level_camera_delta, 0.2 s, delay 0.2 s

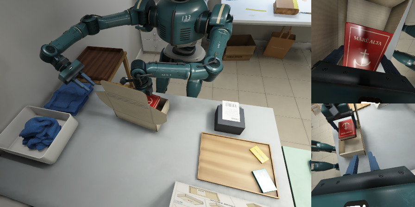R -356 515 519, 65 70 -31, -42 -1 -91, 30. L -106 618 492, -1 100 2, 42 -1 91, 104. Base. Camera 734, -7 79 61, 100 9 0

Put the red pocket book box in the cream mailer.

R500500500500500500500 L493579502500499501491 B500500500
